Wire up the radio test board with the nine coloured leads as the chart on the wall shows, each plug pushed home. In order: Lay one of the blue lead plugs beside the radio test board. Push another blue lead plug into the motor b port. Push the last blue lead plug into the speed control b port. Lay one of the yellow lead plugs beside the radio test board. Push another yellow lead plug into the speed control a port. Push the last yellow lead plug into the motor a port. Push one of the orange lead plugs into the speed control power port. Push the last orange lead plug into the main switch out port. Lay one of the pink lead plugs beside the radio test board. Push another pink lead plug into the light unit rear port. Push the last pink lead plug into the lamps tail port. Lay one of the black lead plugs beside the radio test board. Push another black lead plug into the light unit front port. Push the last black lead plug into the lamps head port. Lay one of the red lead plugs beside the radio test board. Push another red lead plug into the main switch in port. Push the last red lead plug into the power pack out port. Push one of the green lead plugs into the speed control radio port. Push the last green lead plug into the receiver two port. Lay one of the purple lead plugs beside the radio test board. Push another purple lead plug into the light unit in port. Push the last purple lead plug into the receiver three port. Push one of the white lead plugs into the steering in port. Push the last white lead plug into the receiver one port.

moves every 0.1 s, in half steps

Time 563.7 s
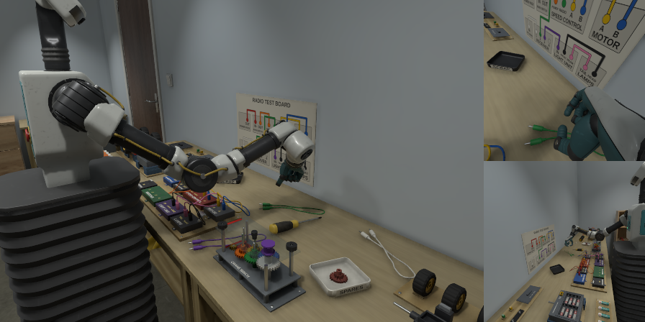C518 R530616516462591514539502592008t518531607i518564608m507543574r490540566l479539560e466580459

R484572521504472498500
R489550514504480498500
R491534509501486497500
R494514505
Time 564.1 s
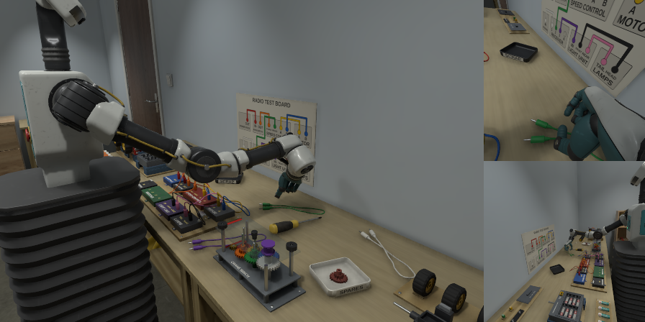C518 R528626519461591511526500597008t518531607i518564608m507543574r490540566l479539560e468575465

R495504503
R498496501500500500500
hold
hold
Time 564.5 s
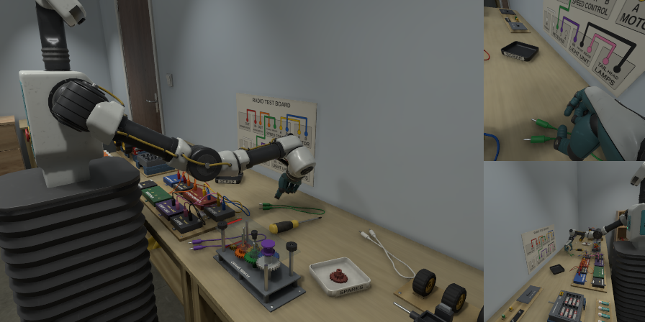C518 R528626519461591510526500597008t518531607i518564608m507543574r490540566l479539560e468574465

R496496500
hold
hold
R489514501
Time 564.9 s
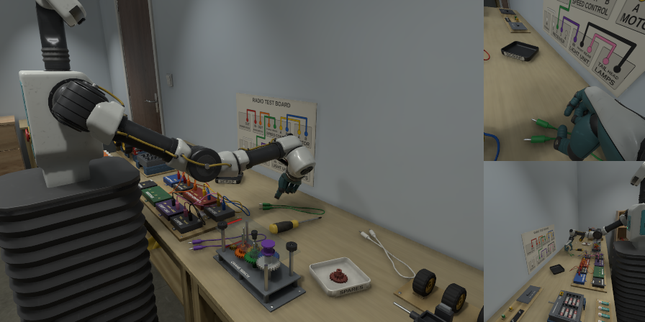C518 R528626519461591510526500597008t518531607i518564608m507543574r490540566l479539560e468575465

R481530502
R476540505
R479536503
R487530502
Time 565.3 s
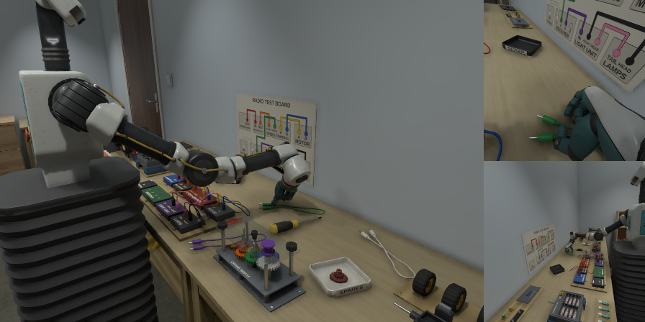C518 R525634520461591510526500597008t518531607i518564608m507543574r490540566l479539560e466578465

R489524501
R477510507
R459504511
R451498513
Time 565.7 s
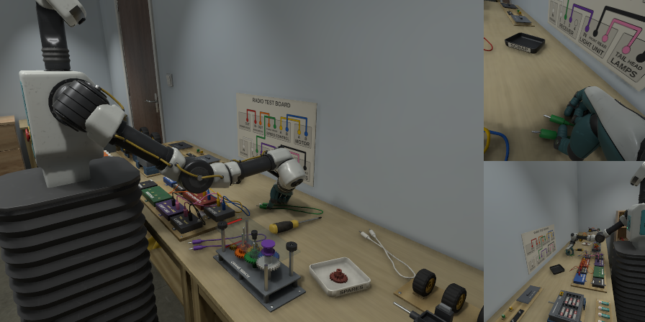C518 R520637521461591510526500597008t518531606i518564608m507543574r490540566l479539560e462582464

R458498509
R472500507
R490500503
R505500497
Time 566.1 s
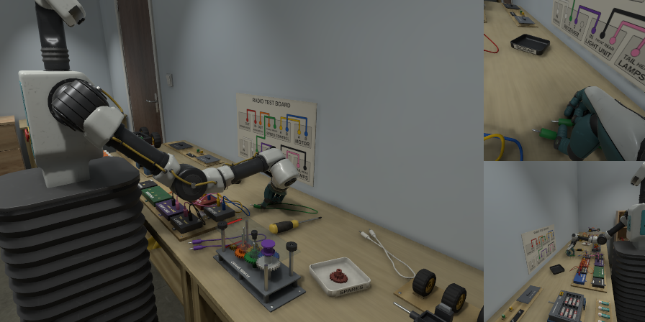C518 R516637522461591510526500597008t518531606i518564608m507543574r490540566l479539560e457588463

R513498494
R511496495t499499501
hold
hold
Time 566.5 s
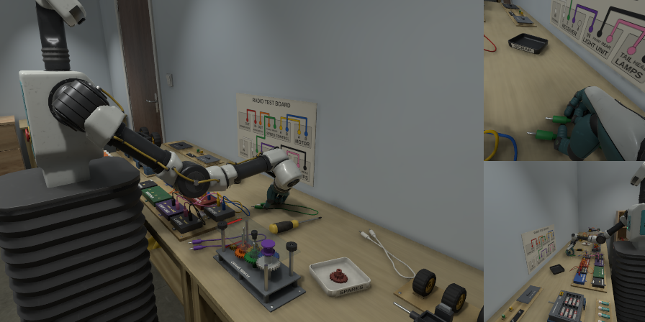C518 R518637521461591510526500597008t517530607i518564608m507543574r490540566l479539560e459586464

hold
hold
hold
hold
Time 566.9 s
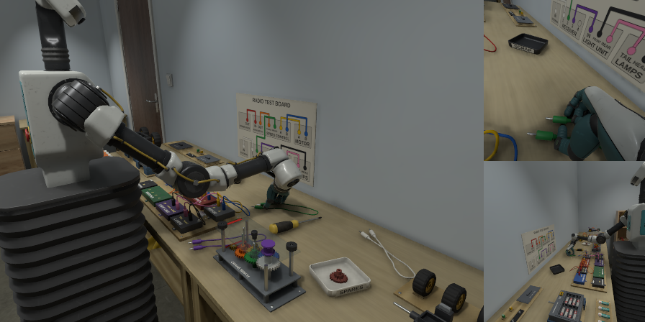C518 R518637521461591510526500597008t517530607i518564608m507543574r490540566l479539560e459586464

Rt500500499
R497496499
hold
hold
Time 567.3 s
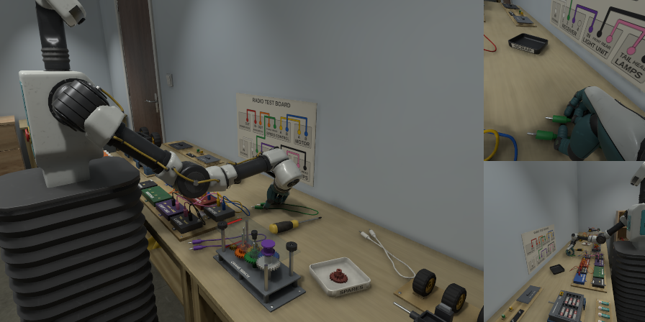C518 R518637521461591510526500597008t517530606i518564608m507543574r490540566l479539560e459586463

hold
hold
hold
hold
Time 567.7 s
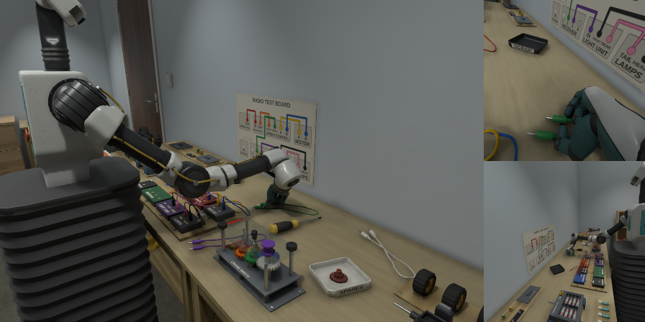C518 R518637521461591510526500597008t517530606i518564608m507543574r490540566l479539560e459586463

R492496502
R488496503
hold
R494496501
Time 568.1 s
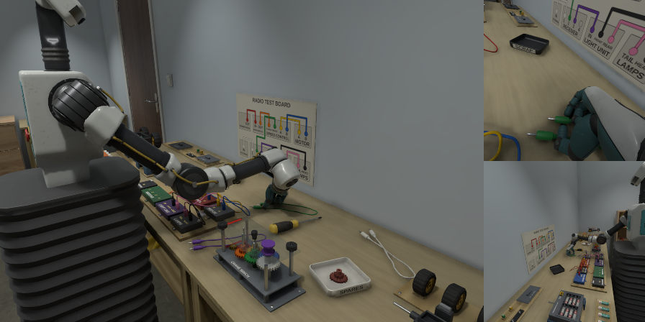C518 R517637522461591510526500597008t517530606i518564608m507543574r490540566l479539560e458587463

hold
hold
hold
R498500501t501504501i501495500
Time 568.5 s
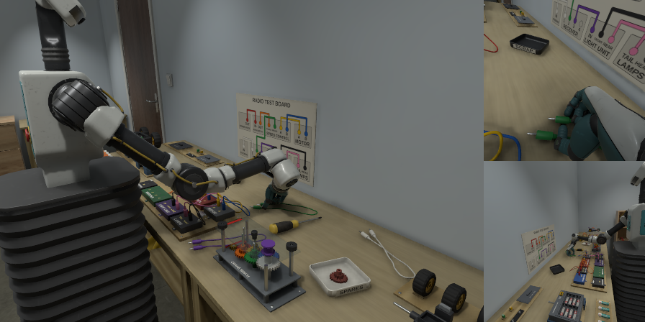C518 R517637522461591510526500597008t517530606i518564608m507543574r490540566l479539560e458587463

R498504501
Rt500504500i500495500
Ri501495500
Rt500499500i500499500
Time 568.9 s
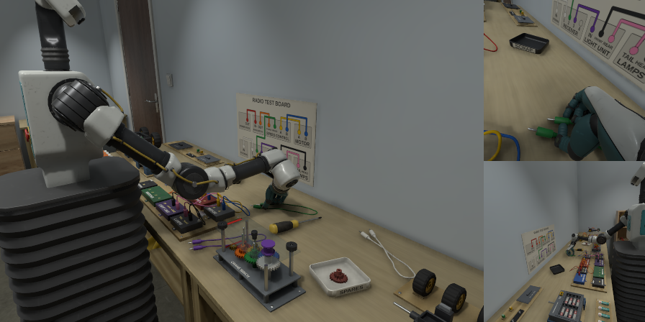C518 R517638522461591510526500597002t518533607i519558609m507543574r490540566l479539560e458587463

Rt501508495i502490494m500501498r500500498l500501499
Rt502518489i504482488m500500497r500500497l501500497
Rt503525484i505478483m500500497r500500497l501500497
Ri505479485m500500497r500500497l501501497
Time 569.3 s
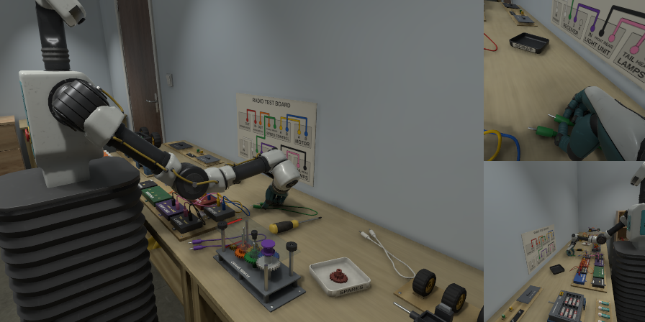C518 R517638522461591510526500597000t519535606i519556606m507543571r490540563l479539557e458587463

Ri505479485m500500497r500500497l501500497
R496494502m500500497r500500497l500500498
R496492502t502524484i505478484m500500497r500500497l500500498
R496484502
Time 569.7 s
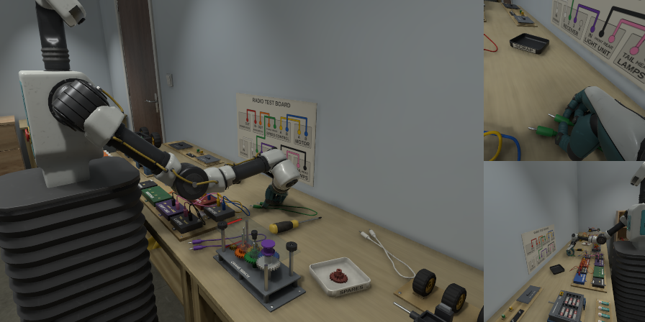C518 R517638522461591510526500597000t519536606i519556607m507544567r490540559l479540554e458587463

R497476499i505477483m500500497r500501497l500501498
R497466499
R497462499m500500497l500501498
R497470499m500501498r499501499l500501499
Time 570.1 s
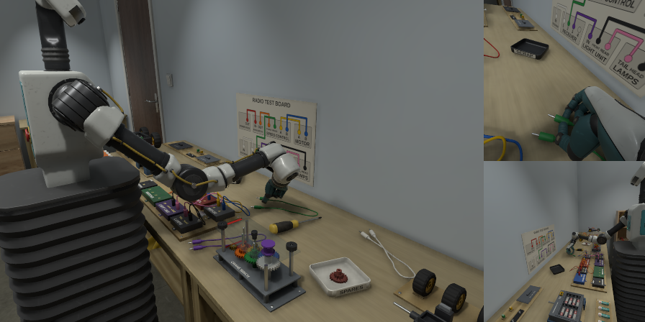C518 R517632522461591511526500597000t519536606i519556608m507544564r490541557l478541552e458587463

hold
hold
Rt502524483m500501499r500502499
hold
R498478501504502500500
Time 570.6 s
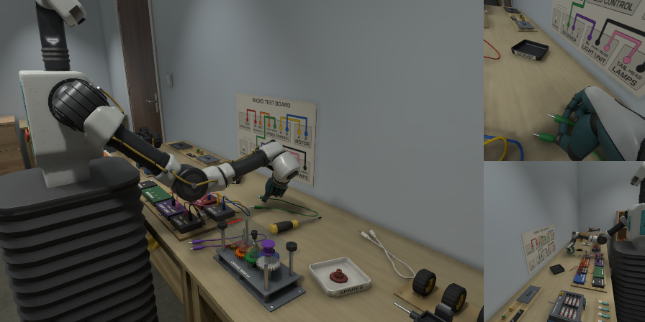C518 R517631521461591510526500597000t519536606i519556608m507545562r490543556l478541551e458587462

R497446499510504502500
R498410496513506505500
R496382497517508507500
R499364498521508508500
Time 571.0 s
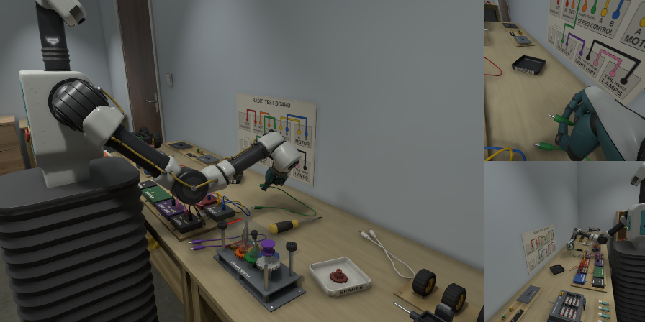C518 R517616521459589520530493595000t519536606i519556608m507545562r490543556l478541551e459588457

R496356497522506509500
R496354497522502509500
R496352497520500510500
R499352498519500511500
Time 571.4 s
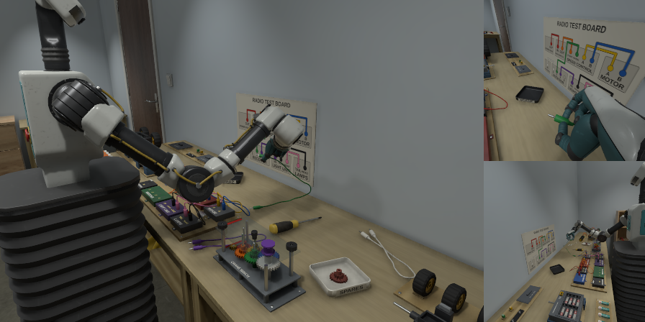C518 R516587521454582534533481592000t519536606i519556608m507545562r490543556l478541551e465583451

R499354498518500509500
R497354499515500508500
R496356500512500507500
R496352500510504506500
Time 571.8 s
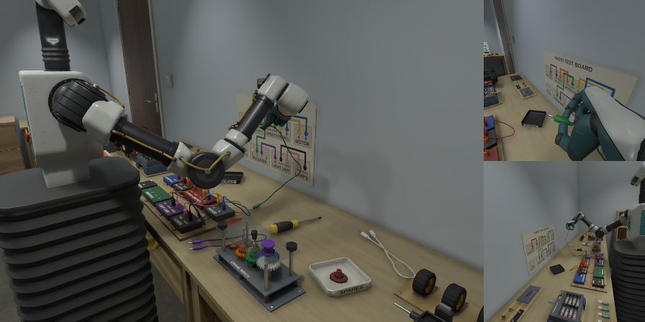C518 R517558521450576542535473590000t519536606i519556608m507545562r490543556l478541551e473572450

R496356500506508504500
R495362498504518503500
R495376498501530502500
R497394499505534491500
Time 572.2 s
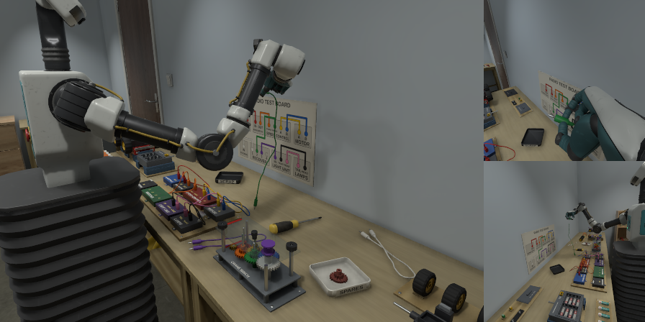C518 R516531521454573550546472584000t518536606i519556608m507545562r490543556l478541551e478561453

R506416504509530473500
R520438508513516454500
R531458514511500439500
R537472518508490429500
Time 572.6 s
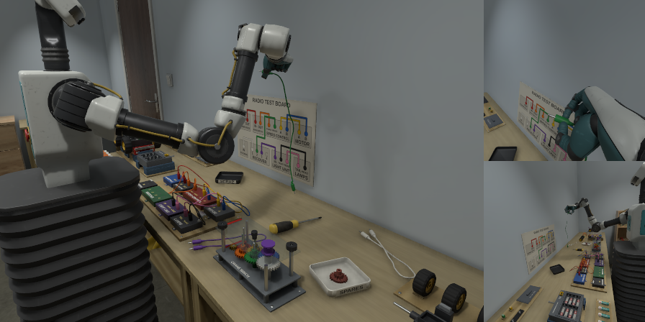C518 R521518523481578560545453576000t518536606i519556608m507545562r490543556l478541551e479558456

R537482518505484427500
R535490517503482428500
R534494515501482428500
R534496515500484427500
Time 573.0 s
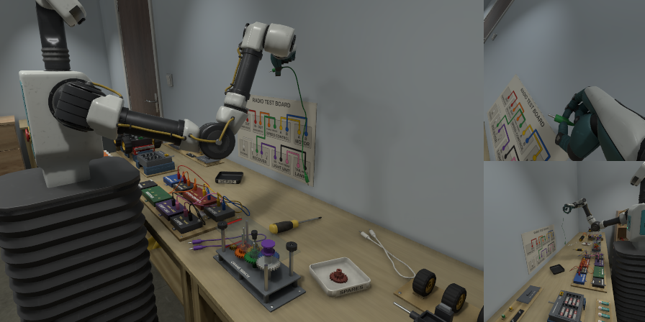C518 R531516526514577562508437577000t518536606i519556608m507545562r490543556l478541551e479556459

R536500516500484427500
R536500516500486427500
R536502516500488425500
R536502514500490427500
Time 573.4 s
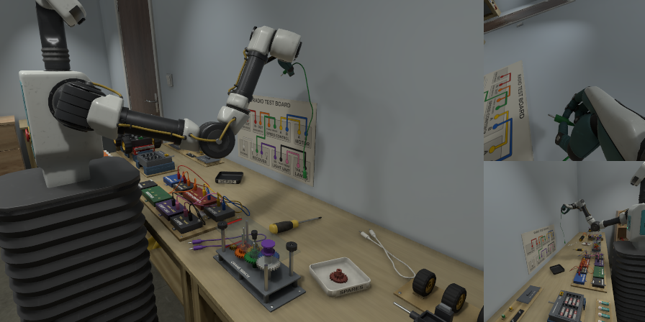C518 R540516529544563565469443576000t518536606i519556608m507545562r490543556l478541551e479556460

R534502515500492431500
R530502512499494438500
R523500511497496448500
R515500508499498465500
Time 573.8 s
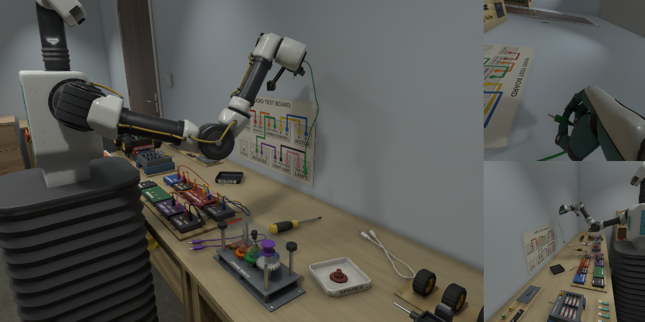C518 R548516532563540567445462574000t518536606i519556608m507545562r490543556l478541551e478557461

R506496504500500482500
hold
R496496500
hold
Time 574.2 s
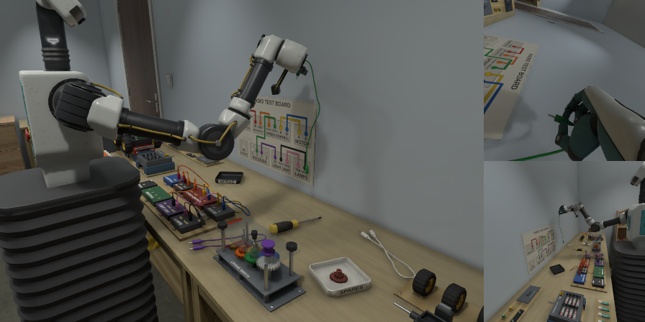C518 R549516532566535567442466574000t518536606i519556608m507545562r490543556l478541551e478558461

hold
hold
hold
hold
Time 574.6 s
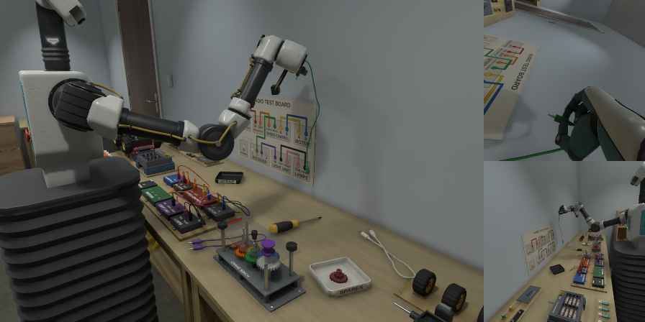C518 R549516532566535567442466574000t518536606i519556608m507545562r490543556l478541551e478558461

B499504500
B498509500
B497516500
B496522500
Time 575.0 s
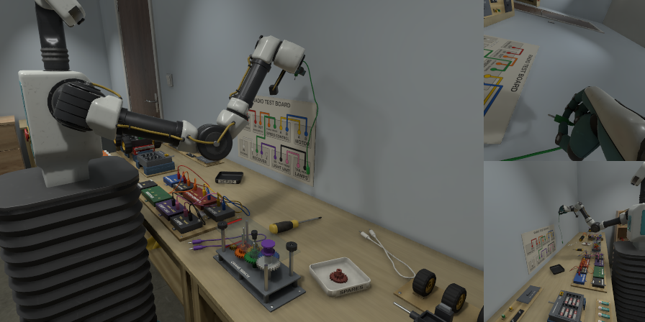C518 R547516534565535567442466574000t518536606i519556608m507545562r490543556l478541551e475558464

B495528500
B494533500
B493538500
B492543499
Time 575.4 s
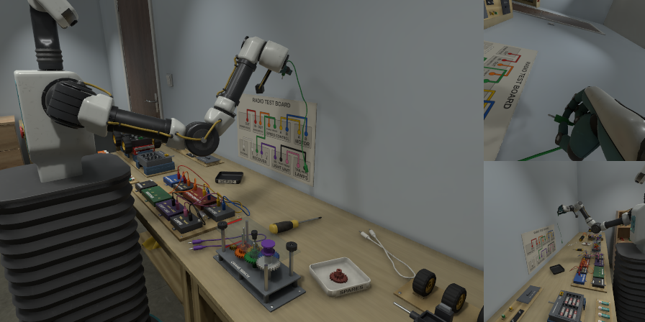C518 R538516543565535567442466574000t518536606i519556608m507545562r490543556l478541551e465558474

B491548499
B490552500
B489556500
B489558500
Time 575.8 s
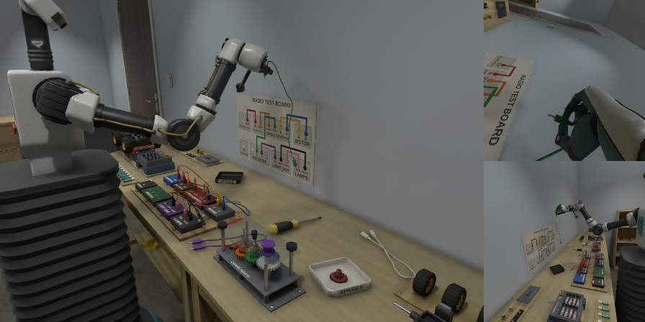C518 R521516560566535567442466574000t518536606i519556608m507545562r490543556l478541551e450558489

B488562500
B488565500
B488566499
B487567499
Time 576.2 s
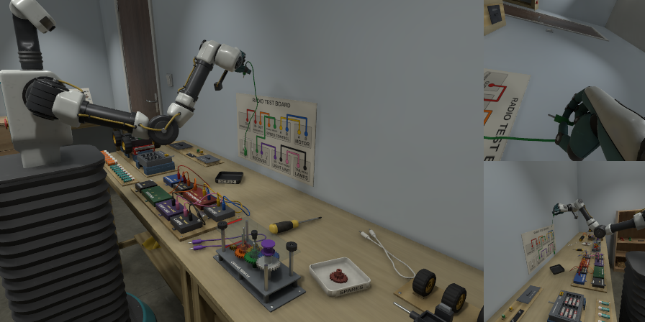C518 R501516579566535567442466574000t518536606i519556608m507545562r490543556l478541551e430558508

B487568500
B487568500
B487567500
B487567499
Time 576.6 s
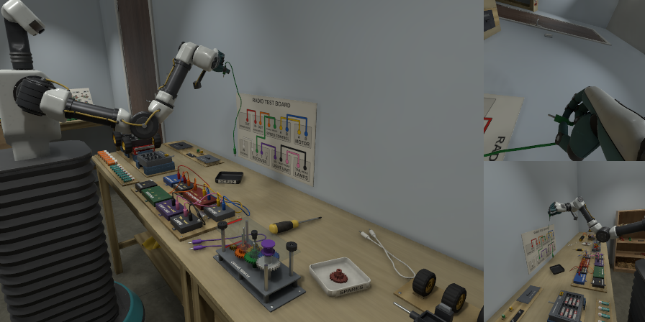C518 R480516599566535567442466574000t518536606i519556608m507545562r490543556l478541551e409558528

B488565500
B489562500
B489560500
B489556499
